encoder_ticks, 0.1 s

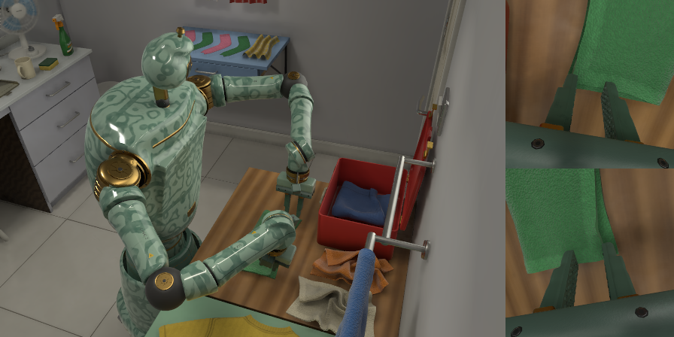R joints 80 43 -70 103 -124 111 -66, 478 -163 48, -21 25 -94, 97 -3 -23, 27. L joints 107 28 -104 104 -108 80 -39, 484 60 48, -4 -17 -98, -100 2 4, 27. Torso joints 213. Base. Camera 752 -948 1026, -29 74 -61, 94 34 -4
2964,2540,1248,3216,641,3316,1294,27,3265,2363,863,3233,815,2961,1603,27,213,0,0,2048

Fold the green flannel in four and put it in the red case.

2979,2550,1255,3237,644,3326,1302,27,3282,2366,871,3245,818,2973,1619,31,213,0,0,2048
